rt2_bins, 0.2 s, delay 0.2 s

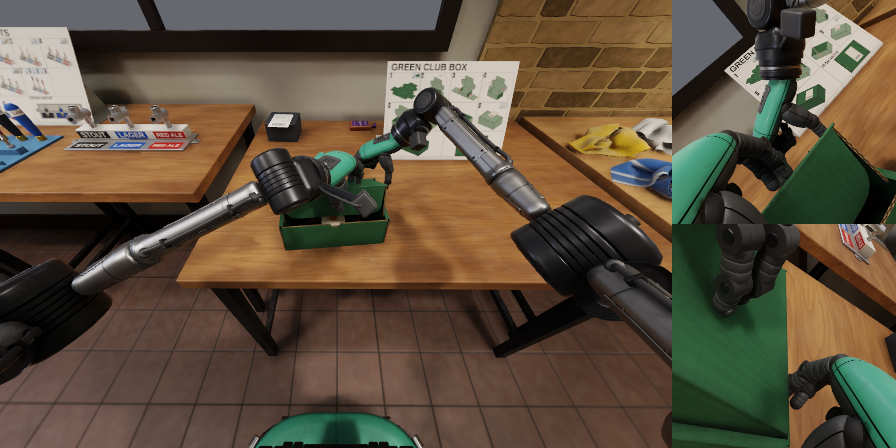R 673 -90 71, 0 0 -100, 27 96 0, 70, tips 15 4 124, 24 89 125, 7 89 125, -10 40 66, -21 39 59. L 555 -24 131, 36 -18 -92, -82 41 -40, 57, tips 15 -11 124, 25 -85 125, 6 -83 125, -10 -40 66, -21 -39 60. Base. Head 0 34. Camera 182 0 434, 68 0 -73, 0 -100 0

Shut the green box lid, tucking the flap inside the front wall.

0 128 128 128 128 128 128 71 128 128 128 128 128 128 128 128 128 128 128 128 128 128 128 119 129 125 137 147 135 142 128 128 128 128 128 128 128 128 128 128 128 128 128 128 128 128 128 128 128 128
